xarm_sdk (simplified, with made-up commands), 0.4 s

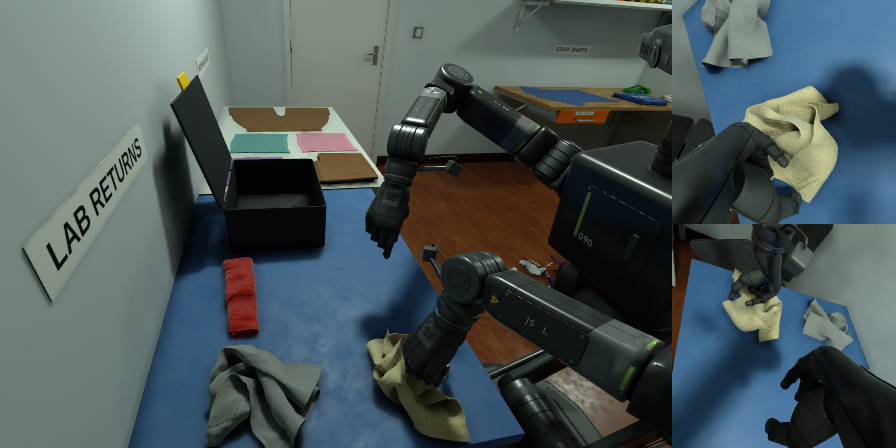R 490 -141 138, -10 -14 -99, 57 81 -17, 24, tips 15 20 124, 15 74 125, 6 44 74, -10 40 66, -21 39 60. L 472 90 37, -45 -6 -89, -88 -12 45, 19, tips 15 -23 124, 15 -71 125, 6 -44 74, -10 -40 66, -22 -39 59. Base. Camera 749 437 577, -19 -82 -53, -98 19 5
right.set_servo_cartesian([490.1, -141.4, 137.8, -170.3, 0.0, 144.9])
right.set_gripper_position(214)
right.move_thumb(14.6, 19.9, 124.2)
right.move_index(15.0, 74.1, 125.2)
right.move_middle(6.2, 44.1, 73.9)
right.move_ring(-9.7, 39.8, 66.1)
right.move_little(-21.3, 39.1, 59.7)
left.set_servo_cartesian([471.5, 89.7, 36.8, 153.0, 0.0, -82.1])
left.set_gripper_position(170)
left.move_thumb(14.8, -22.9, 124.1)
left.move_index(15.3, -70.5, 125.2)
left.move_middle(6.4, -43.7, 74.2)
left.move_ring(-9.8, -40.1, 65.8)
left.move_little(-21.5, -39.1, 59.4)
base.move(0.0, 0.0, 0.0)

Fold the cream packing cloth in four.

right.set_gripper_position(215)
right.move_thumb(14.7, 19.7, 124.2)
right.move_index(14.9, 73.5, 125.2)
right.move_middle(6.2, 44.1, 73.6)
right.move_little(-20.7, 39.3, 59.3)
left.set_servo_cartesian([470.1, 89.0, 32.5, 162.1, -1.5, -79.9])
left.set_gripper_position(168)
left.move_thumb(15.0, -22.7, 124.1)
left.move_index(15.1, -70.3, 125.2)
left.move_middle(6.3, -43.7, 74.7)
left.move_ring(-9.4, -40.2, 65.9)
left.move_little(-21.3, -39.2, 59.5)
